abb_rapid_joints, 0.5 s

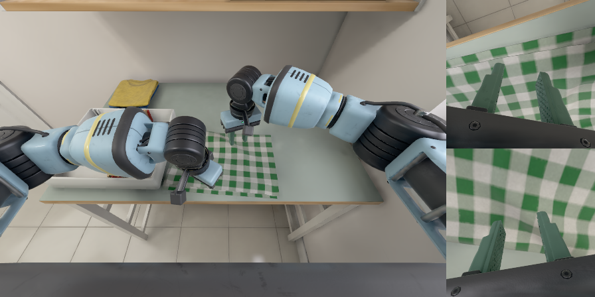R joints 108 14 -85 73 79 -89 39, 580 -51 838, 2 1 -100, -34 94 0, 39. L joints 102 26 -85 118 67 -92 59, 424 54 840, 15 -6 -99, 52 85 3, 38. Torso joints 382. Base. Head 0 52. Camera 198 0 1277, 61 0 -79, 0 -100 0
T_ROB_R: MoveAbsJ [108.2,13.7,-84.9,73.3,78.8,-88.6,39.3], vmax, fine, tool0;
T_ROB_R: g_MoveTo 38.6;
T_ROB_L: MoveAbsJ [102.4,26.4,-85.1,118.4,67.3,-91.6,58.6], vmax, fine, tool0;
T_ROB_L: g_MoveTo 38.4;
Set_torso [382.3];
Set_base [0.0,0.0,0.0];
Set_head [0.0,52.1];

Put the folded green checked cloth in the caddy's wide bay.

T_ROB_R: MoveAbsJ [109.6,-2.2,-82.6,43.5,76.5,-87.0,50.6], vmax, fine, tool0;
T_ROB_L: MoveAbsJ [100.6,17.9,-84.1,117.2,62.5,-97.6,89.6], vmax, fine, tool0;
Set_torso [380.6];
